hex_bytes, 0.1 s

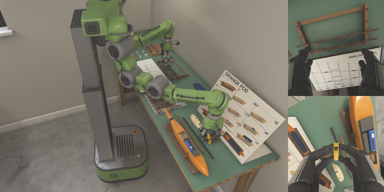R 309 903 725, 2 100 -1, -100 2 -4, 8, tips 18 -11 146, 18 13 146, -18 12 146, -18 -13 146. L 150 895 1457, 0 100 0, 14 0 -99, 126, tips 18 74 147, 18 -74 147, -18 -74 147, -18 74 147. Base. Camera 998, -1 65 76, 100 2 0

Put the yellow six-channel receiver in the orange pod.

7609097B581380D69DFFF800800800800800800800800800800800800800800800800800800000800800800800800800800800800800800800800800800
